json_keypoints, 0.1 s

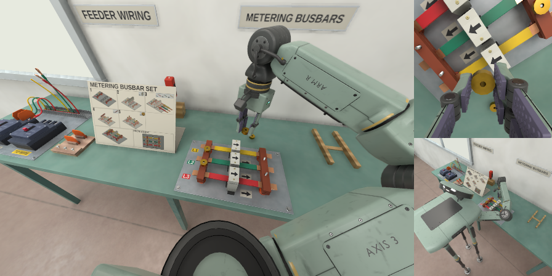R 621 -42 186, 1 0 -100, 56 83 0, 25. Base. Head 12 45. Camera 236 17 503, 69 15 -71, 21 -98 0
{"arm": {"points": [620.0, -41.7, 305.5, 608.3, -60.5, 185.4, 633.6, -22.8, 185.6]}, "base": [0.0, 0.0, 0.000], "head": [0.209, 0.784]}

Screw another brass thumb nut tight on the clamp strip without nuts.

{"arm": {"points": [582.9, -83.5, 306.5, 580.2, -102.3, 186.5, 585.4, -64.7, 186.5]}}
